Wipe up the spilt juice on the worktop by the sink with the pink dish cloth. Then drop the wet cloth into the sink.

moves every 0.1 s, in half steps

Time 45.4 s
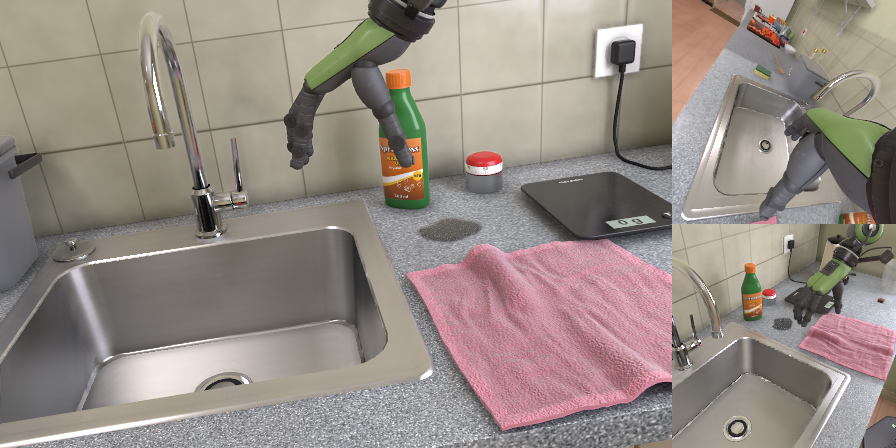C524 R500543401500600500406500533096t515488623i521606624m504606625r487607622e555430399

Rt500501500i500499500m500499500r500499500
R512504502t500509501i500491501m500491500r500491500
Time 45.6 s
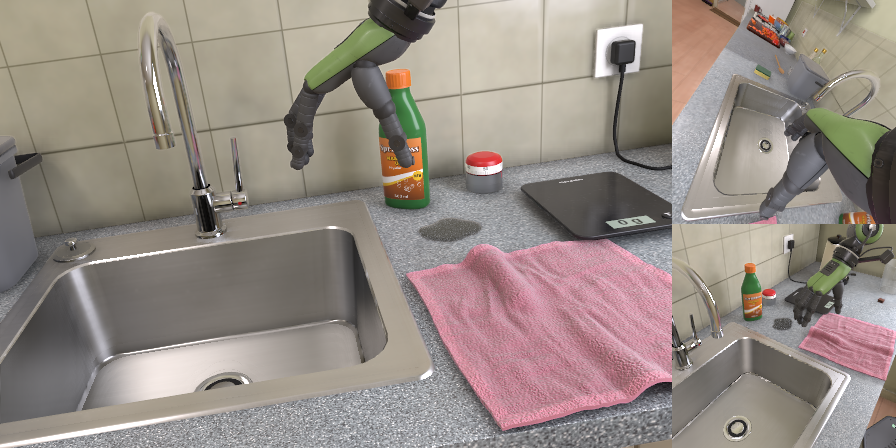C524 R500543401500600500406500533096t515489623i521604625m504606625r487606622e555430399

R529510503497502500500t500511501i500487501m500488500r500488500
R550518505492502501500t500508501i500493501m500488500r500488500
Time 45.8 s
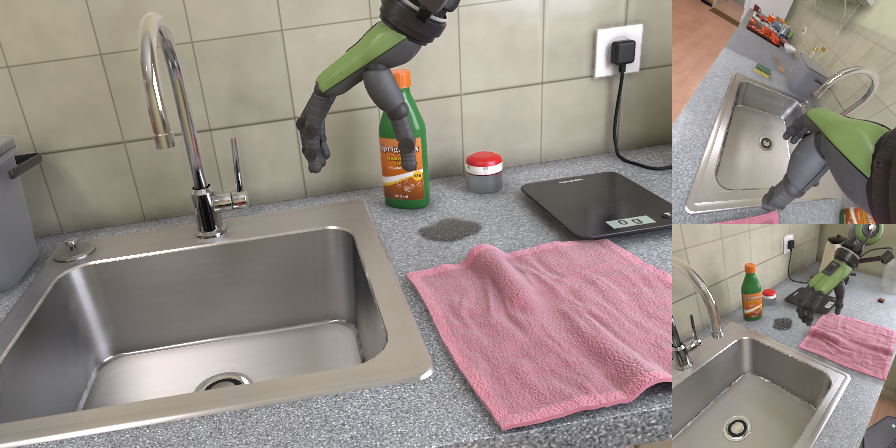C524 R504545401500600498406500534083t515497624i521595625m504597625r488597622e558431402

R570528506489502501500t500506500i500495500m500495500r500495500
R586538505489504504500t500506501i500497500m500499500r500497500
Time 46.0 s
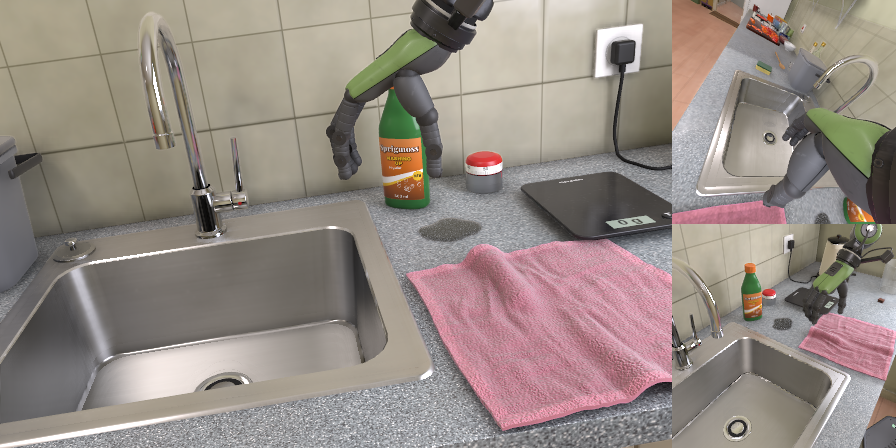C524 R512548401499600494406501534078t515500624i521593626m504593625r488593622e567435408

R592544501488506506500t501521500i500488500m500496500r500499500
R587546498490510510500t500506500i500498500m500498500
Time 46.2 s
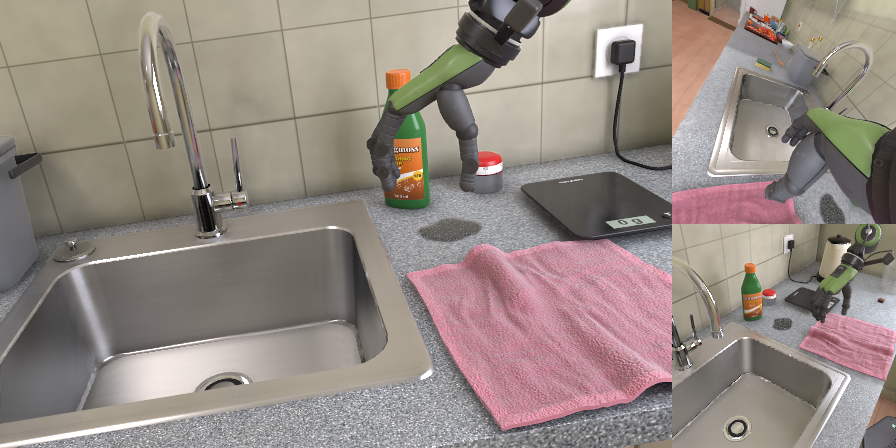C524 R522553402496599490407500537063t516511625i521587626m504591625r488592622e582444415

R579548495493512512500t500496499i500502500m500499500
R572550494497514510500
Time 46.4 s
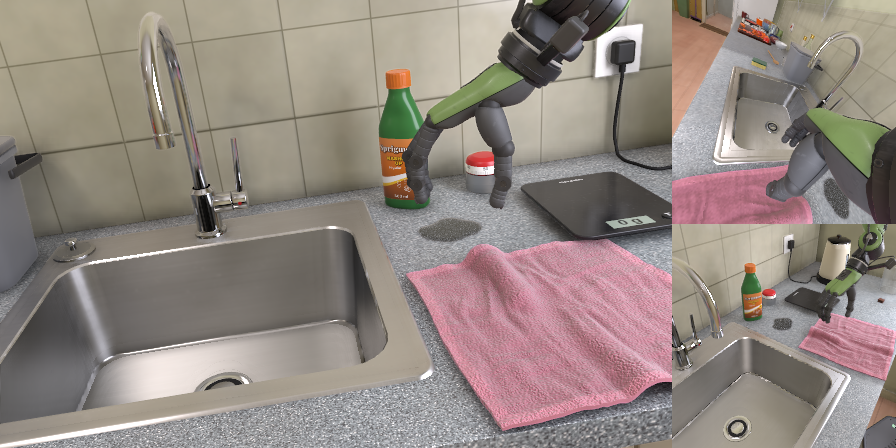C524 R530559401491599488409497542069t515506625i521590626m504591625r488592622e600456418

R566550495498518509500
R562552494502522507500
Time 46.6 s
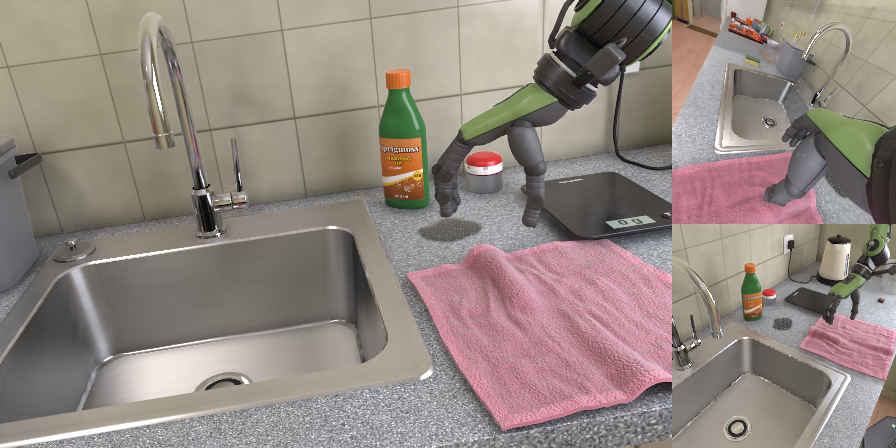C524 R537564401486598488413494548074t515503624i521591626m504592625r488592622e615468416

R559556494506524505500
R556560494507526501500
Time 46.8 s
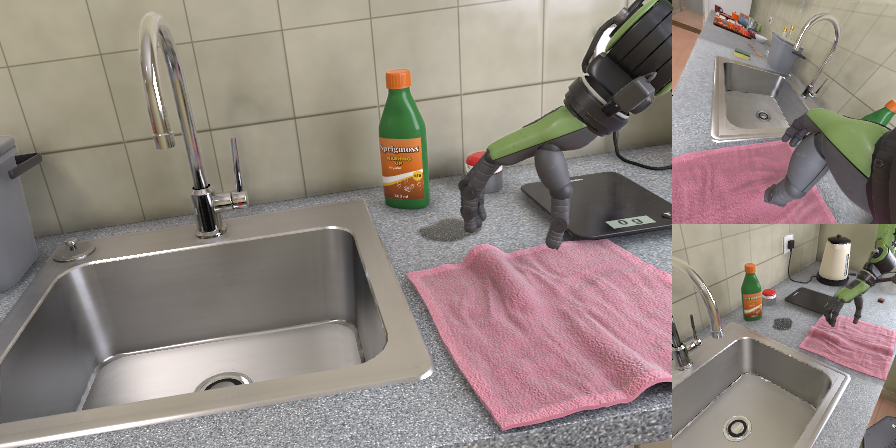C524 R543570400484598492418491556074t515502624i521591626m504592625r488592622e629482409

R553564495507530495500
R543564494508530491500
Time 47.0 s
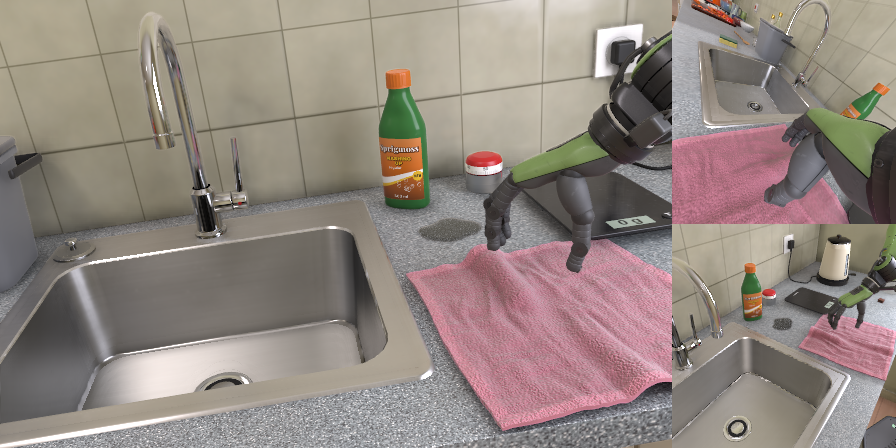C524 R549577400486599496424492565074t515502624i521591626m504592625r488592622e639496399

R532558495507526485500
R523546498504520485500
